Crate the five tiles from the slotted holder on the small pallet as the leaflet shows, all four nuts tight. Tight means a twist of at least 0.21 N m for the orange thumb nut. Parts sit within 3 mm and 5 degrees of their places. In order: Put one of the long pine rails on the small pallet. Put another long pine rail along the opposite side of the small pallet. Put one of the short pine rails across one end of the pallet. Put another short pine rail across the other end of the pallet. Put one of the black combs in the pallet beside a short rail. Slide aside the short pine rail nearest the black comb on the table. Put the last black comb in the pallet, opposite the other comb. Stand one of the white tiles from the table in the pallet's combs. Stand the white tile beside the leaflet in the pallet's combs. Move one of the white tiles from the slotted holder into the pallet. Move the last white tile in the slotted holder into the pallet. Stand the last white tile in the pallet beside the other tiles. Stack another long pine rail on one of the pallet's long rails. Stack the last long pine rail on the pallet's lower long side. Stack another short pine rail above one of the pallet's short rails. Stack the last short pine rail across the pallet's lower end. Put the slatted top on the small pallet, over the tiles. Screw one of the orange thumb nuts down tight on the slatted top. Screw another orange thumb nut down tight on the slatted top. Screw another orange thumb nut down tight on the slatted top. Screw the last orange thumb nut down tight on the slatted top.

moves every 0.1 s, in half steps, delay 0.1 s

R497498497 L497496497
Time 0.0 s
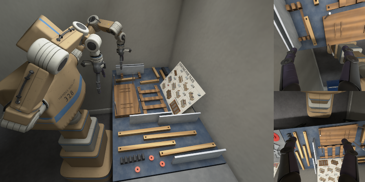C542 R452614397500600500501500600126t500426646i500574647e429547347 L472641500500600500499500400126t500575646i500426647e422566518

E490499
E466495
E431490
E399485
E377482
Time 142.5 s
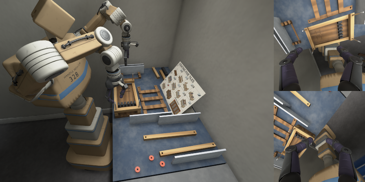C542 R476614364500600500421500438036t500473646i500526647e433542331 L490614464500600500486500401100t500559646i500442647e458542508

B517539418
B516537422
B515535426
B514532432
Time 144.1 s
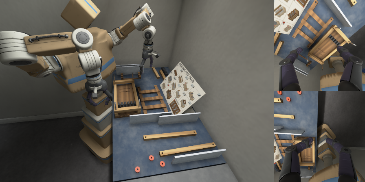C542 R458614356500600500401500486036t500473646i500526647e405542349 L520614436500600500438500421100t500559646i500442647e515542490

hold
hold
hold
hold
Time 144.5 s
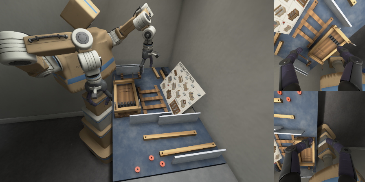C542 R459614356500600500401500486036t500473646i500526647e405542349 L520614436500600500438500421100t500559646i500442647e515542490

hold
L508506516500476500500t500486500i500512500e504500510
L519518531500450500500e505498526
L533530551500420500500i500512500e505494544
L542540565500396500500t500496500i500512500e511500554
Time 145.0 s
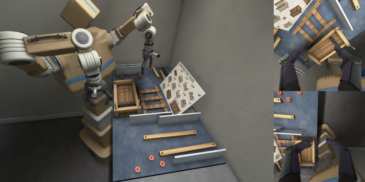C542 R458614356500600500401500486036t500473646i500526647e405542349 L523617440500600500458500409078t500547646i500452647e515541495

L546544571500382500500t500498500i500512500e524518559
L546546571500380498500t500497500i500512500e533536555
L546544569500384498500t500493500i500512500e531542553
L548546571500380498500t500489500i500505500e523534553
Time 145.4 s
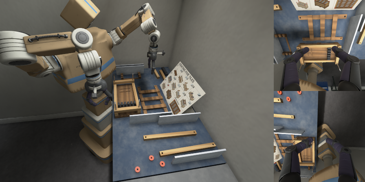C542 R459614356500600500401500486036t500473646i500526647e405542349 L533627454500600500537500407061t500543646i500466647e521547508

L548544573500380500500t500488500i500505500e517530548
L550546575500382500500t500492500i500501500e517538548
L552550577502392500500t500495499i500513497e517544548
L552550577502408498500t500496500i500503500
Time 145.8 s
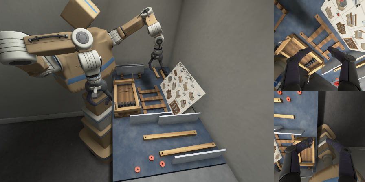C542 R459614356500600500401500486036t500473646i500526647e405542349 L543637469499600499594500465043t500530646i500471647e524554520

L552548577502430498500t500491498i500512497
L552548579500450498500t500498500i500496501
L554548581500470498500i500496501
L556550585500486498500t500503501
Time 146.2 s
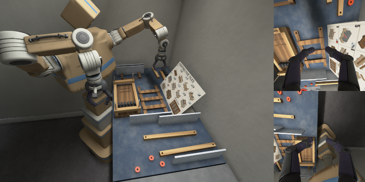C542 R459614356500600500401500486036t500473646i500526647e405542349 L555648485499600499599501511030t500525645i500478645e526564529

L560550586
L562552590e508548518
L564554592e512556508
L560554590e512554500
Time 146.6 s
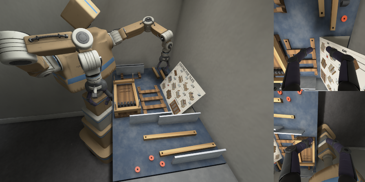C542 R459614356500600500401500486036t500473646i500526647e405542349 L568659504499600499599501515037t500527646i500474647e527573534

L556558579e514552486
L548562569e517556472
L529556541e515550474
L510546514e510538484
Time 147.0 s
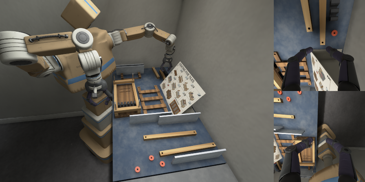C542 R459614356500600500401500486036t500473646i500526647e405542349 L579672520499600500599501515037t500527646i500474647e530584531

L498524498
hold
L498496498500500498500
hold
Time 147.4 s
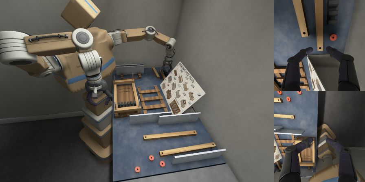C542 R459614356500600500401500486036t500473646i500526647e405542349 L580677521500600500599500514037t500527646i500474647e530586531

hold
hold
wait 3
L494494498
hold
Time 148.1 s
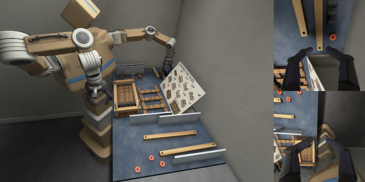C542 R459614356500600500401500486036t500473646i500526647e405542349 L580677520500600500599500514037t500527646i500474647e530586531

hold
L496496500
hold
L496500500
L496514502
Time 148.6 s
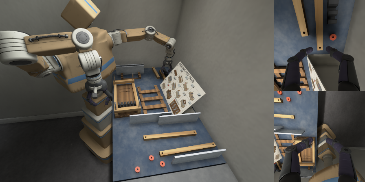C542 R459614356500600500401500486036t500473646i500526647e405542349 L580677520500600500599500514037t500527646i500474647e530586531

L498532502500502500500
L496546502
L496554500
L496556500
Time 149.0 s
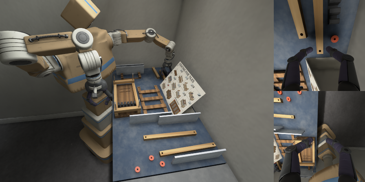C542 R459614356500600500401500486036t500473646i500526647e405542349 L580686521499600500599501514037t500527646i500474647e531591528

L496554500
L496540500
L496526500
L496510500
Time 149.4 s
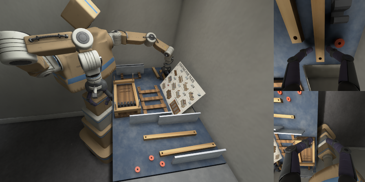C542 R459614356500600500401500486036t500473646i500526647e405542349 L580696521499600500599501514037t500527646i500474647e531598525

L496500500
hold
Lt500494500i500506500
L496496500t500498500i500502500
Lt500495499i500508498
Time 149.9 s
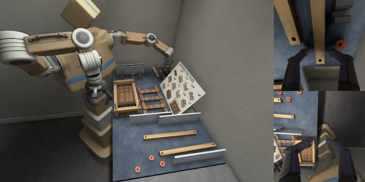C542 R459614356500600500401500486036t500473646i500526647e405542349 L580697521500600500599500514030t500523646i500477647e531598525

Lt500495500i500505500
Lt500496500
Lt500499501i500503501
Lt500497499i500505498
Lt500492497i500512495
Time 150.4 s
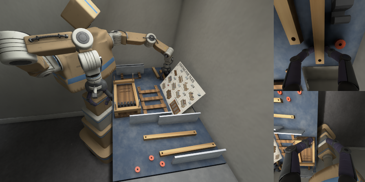C542 R459614356500600500401500486036t500473646i500526647e405542349 L580697521500600500599500514024t500521646i500480647e531598525

Lt500487495i500518492
Lt500488495i500517493
Lt500487495i500518493
hold
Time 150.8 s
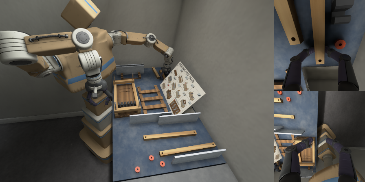C542 R459614356500600500401500486036t500473646i500526647e405542349 L580697521500600500599500514021t500519645i500482646e531598525

Lt500488496
L496496498
L496494492
L496492484
L497492476
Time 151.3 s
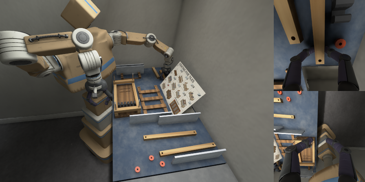C542 R459614356500600500401500486036t500473646i500526647e405542349 L580696519500600500599500514021t500519645i500482646e531598524

L497494472
L497496474
L497498478t500491497i500513496
L494498488t500497499i500505499
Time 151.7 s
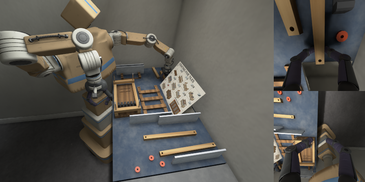C542 R459614356500600500401500486036t500473646i500526647e405542349 L580696514500600500599500514021t500519645i500482646e532598521

Lt500501500i500499500
L496496500t500503500i500497500
Lt500505500i500495500
Lt500506500i500494500
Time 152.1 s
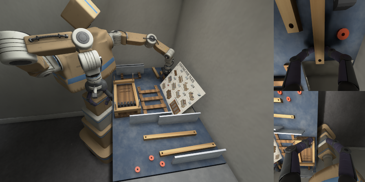C542 R459614356500600500401500486036t500473646i500526647e405542349 L580697514500600500599500514027t500523646i500479646e532598521

Lt500504500
hold
hold
hold
L496478500
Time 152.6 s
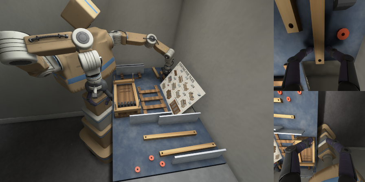C542 R459614356500600500401500486036t500473646i500526647e405542349 L580697514500600500599500514036t500527646i500474646e532598521

L496460500502500500500
L494444500
L494440504
L497446524500500498500
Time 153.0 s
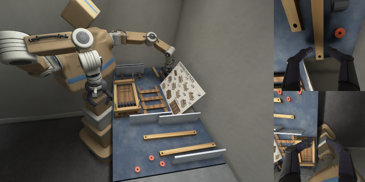C542 R459614356500600500401500486036t500473646i500526647e405542349 L580689514500600500599500513036t500527646i500474646e532592525

L499462548500498496500t500501500i500499500
L502478572500498494500
L504490588502498492500
L506496594502500492500i500499500
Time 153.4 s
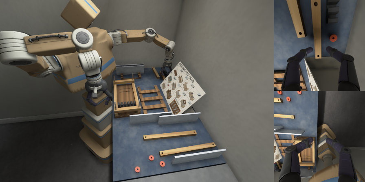C542 R459614356500600500401500486036t500473646i500526647e405542349 L581683525503600501599497514037t500527646i500473646e529589534

L504496592502500490500t500501500
L504496594502498490500
L506496592502498490500i500499500
L506496594502498492500
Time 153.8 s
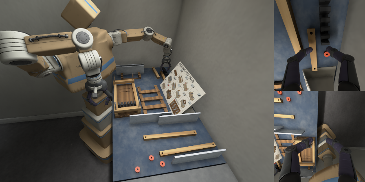C542 R459614356500600500401500486036t500473646i500526647e405542349 L583683544509600502598490515039t500528646i500473646e525590541

L504496586500500492500
L501496558500500494500
hold
hold
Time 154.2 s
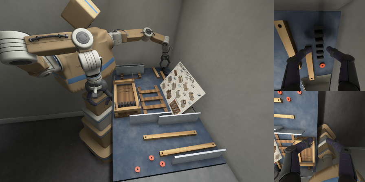C542 R459614356500600500401500486036t500473646i500526647e405542349 L584683559514599502598486515040t500528646i500472646e524592543

hold
hold
hold
L500518502e511528476
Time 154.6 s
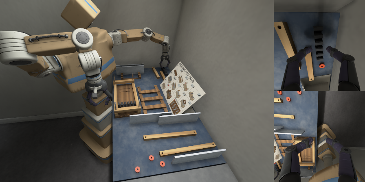C542 R459614356500600500401500486036t500473646i500526647e405542349 L584683559514599502598486516040t500528646i500472646e524592543

L504540502500498500500
L502552502
L500544500
L496532500
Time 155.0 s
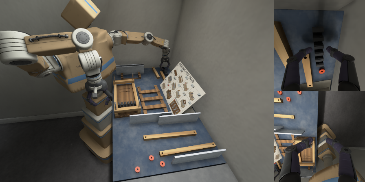C542 R459614356500600500401500486036t500473646i500526647e405542349 L586693559513599502598487516040t500528646i500472646e526602536

L494520500
L494508500
hold
L496496498
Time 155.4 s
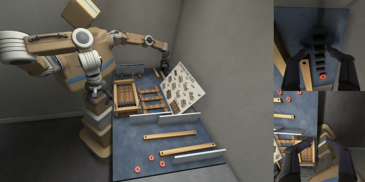C542 R459614356500600500401500486036t500473646i500526647e405542349 L586696559513599502598486516040t500528646i500472646e526605535

Lt500495500i500505500
Lt500498500i500503500
Lt500489497i500516495
Lt500496500i500504500
Lt500497501i500503501
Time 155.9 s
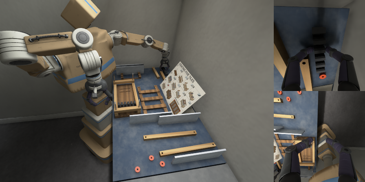C542 R459614356500600500401500486036t500473646i500526647e405542349 L586696559514599502598486516027t500523645i500479645e526605535

Lt500493498i500511497
Lt500483493i500527489
Lt500474488i500537480
hold
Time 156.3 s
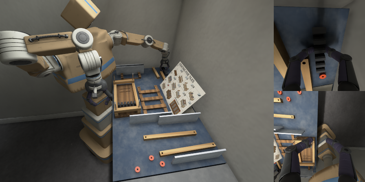C542 R459614356500600500401500486036t500473646i500526647e405542349 L586696559514599502598486516024t500521645i500480646e526605535

Lt500474488i500538479
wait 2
L494486500
L494474500
L496454498
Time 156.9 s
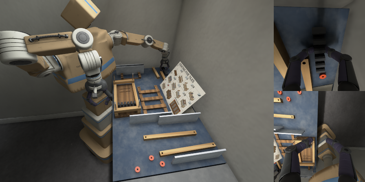C542 R459614356500600500401500486036t500473646i500526647e405542349 L586695559514599502598486516024t500520645i500480646e526603536

L494440496
L486428488
L475426473
L457434447
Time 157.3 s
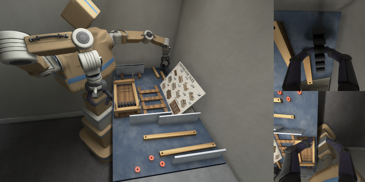C542 R459614356500600500401500486036t500473646i500526647e405542349 L585683558514599502598486516023t500520645i500480646e523592545

L444446425
L436448412
L434450406
L434452406
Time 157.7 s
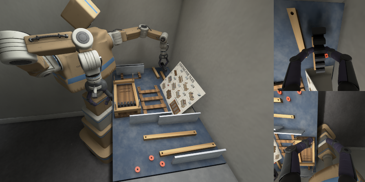C542 R459614356500600500401500486036t500473646i500526647e405542349 L575672543515599503598485516023t500520645i500480646e514588557

L436454410
L446460425
Re502500502 L458468441e510476488
L465474451e510470486
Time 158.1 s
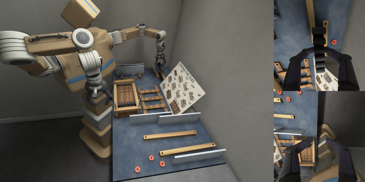C542 R459614356500600500401500486036t500473646i500526647e405542349 L564664527515599503598485516023t500520645i500480646e514587557

L465470449e510462482
L454460433e515454478
L444452419e519444468
L436448410
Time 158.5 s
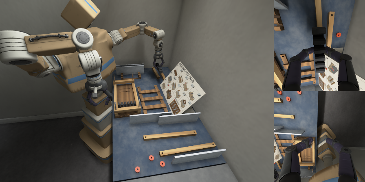C542 R459614356500600500401500486036t500473646i500526647e405542349 L556658515515599503598485516023t500520645i500480646e516578553

L438450410
L448458425
L461470445
L477484469
